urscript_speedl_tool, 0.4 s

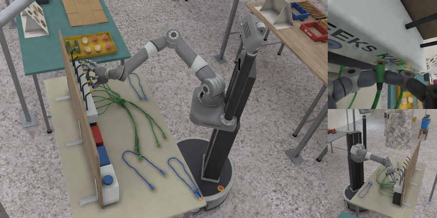R -366 1445 1582, -82 47 33, -22 -79 57, 7, tips 0 -20 156, 30 102 173, 0 11 159, -30 101 173. Base. Camera 2454, 7 73 68, 100 -9 0

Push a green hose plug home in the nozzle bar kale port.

speedl(in_tool([0.010, -0.001, 0.008, 0.00, 0.00, 0.00]), a=5)
rq_move(255)
set_thumb([0.000, 0.000, 0.000])
set_index([0.000, -0.012, 0.005])
set_middle([0.000, 0.000, 0.000])
set_ring([0.000, -0.012, 0.006])
set_base([0.000, 0.000, 0.000])
